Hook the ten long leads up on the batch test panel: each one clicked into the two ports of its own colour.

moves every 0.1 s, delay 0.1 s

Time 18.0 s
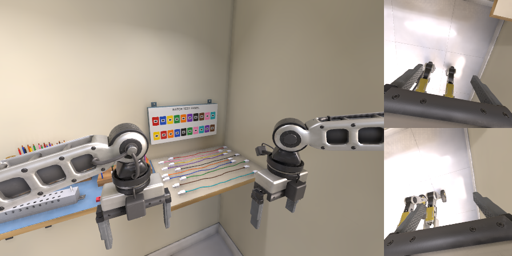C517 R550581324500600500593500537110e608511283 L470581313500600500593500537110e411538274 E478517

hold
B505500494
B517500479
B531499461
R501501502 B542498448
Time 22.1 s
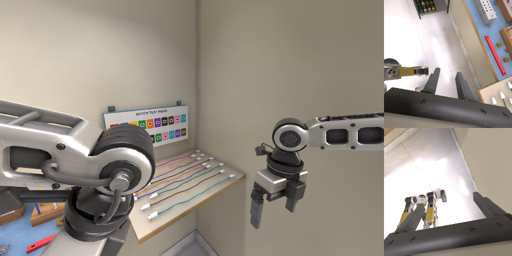C517 R550581324500600500593500537110e608511283 L453567284450587495490500599036e417498261 E478517

hold
R501500501500501501500
R501500501500502501500
R502501502501503502500
R502501502501504503500
R503501503501505504500e506507494
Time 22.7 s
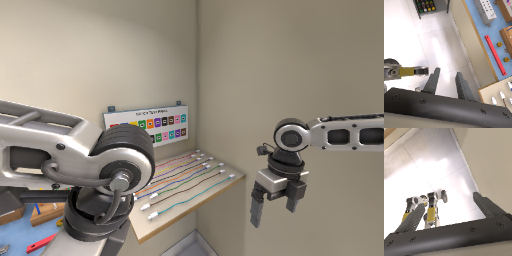C517 R551581324498600501594501535110e610513282 L453567284450587495490500600036e417499261 E478517

R503501503501506504500
R502502503501506505500
R501503504500507506500
R501504505500507507500 L500500500
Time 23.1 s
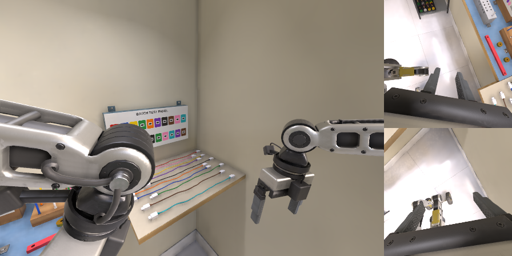C517 R552581325492600503596507527110e613517280 L453567284450587495490500600036e417498261 E478517

R499505505500507507500e509518495
R496505504500507508500e508522497
R494506505500507508500e507522498
R491506505500506509500e504521500
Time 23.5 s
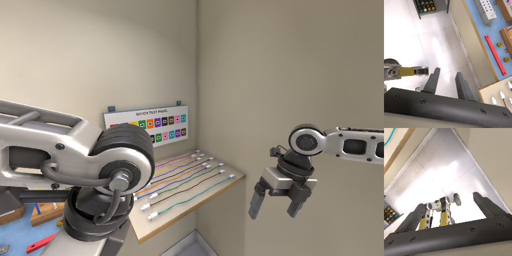C517 R551583327481598504597518516110e616525278 L453567284450587495490500600036e417499261 E478517

R488506505500506509500e503524502
R484506505499505509500e502526505
R480506505499504509500e499524509
R476506506499503509500
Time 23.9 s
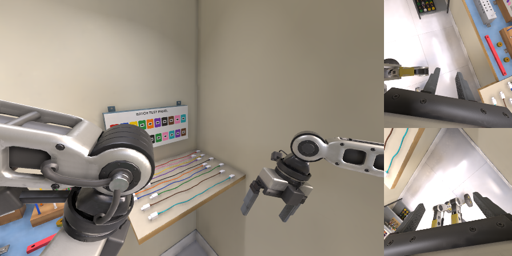C517 R546586329469595506595531508110e617535279 L453567284450587495490500600036e417499261 E478517

R473504505499501509500
R470503504499500508500e491521517 Le499500500
R467501504499499507500e490516520
R464499504500498506500e486513523
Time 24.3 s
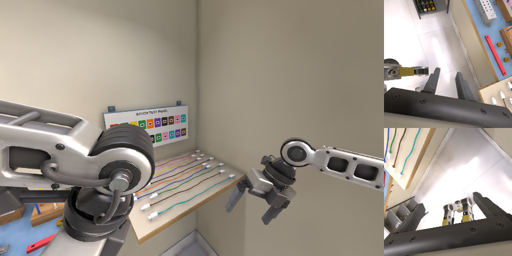C517 R535588332457590505590543505110e615545284 L453567284450587495490500600036e417499261 E478517

R463498502500497505500e485511523
R463496501501496503500e482506525
R464495500502495502500e480501525
R465494500503495501500e478496525
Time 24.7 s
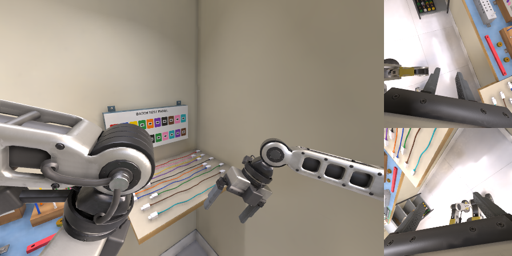C517 R519587333451587503587549509110e608549295 L453567284450587495490500600036e416499261 E478517

R467494500503495500500e478491524
R469493500504496498500e477488523
R472492499505496496500e477483521 Le500498500
R475492500506496495500e477478518 Le500499499
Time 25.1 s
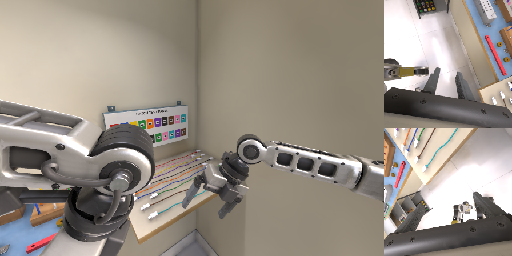C517 R505585333451587503586548517110e599546305 L453567284450587495490500600036e417499261 E478517

R479493502507496495500e479475515
R483493503508497494500e480474512
R487492504509498493500e481472509
R490492507509499493500e481470506
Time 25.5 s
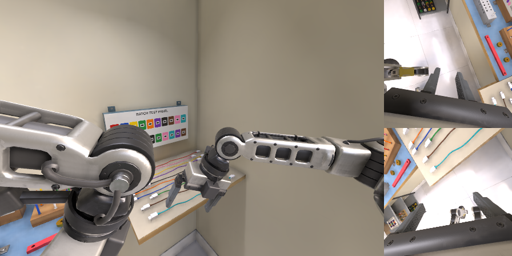C517 R496582333458590510588538526110e589536312 L453568284450587495490500600036e417498261 E478517

R493491509509500493500e483469503
R496491510509501493500e484470501
R499491511510501493500e486471498
R501490512510501493500e488472496
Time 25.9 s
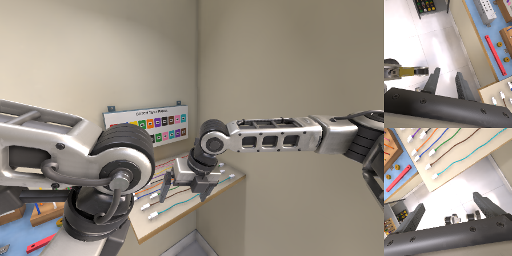C517 R492578337468592522592525531110e581523314 L453567284450587495490500600036e417498261 E478517

R503489512509502494500e488475495
R504489512508503495500e490476494
R505490512508503495500e491478493
R506490511508502495500e492480492
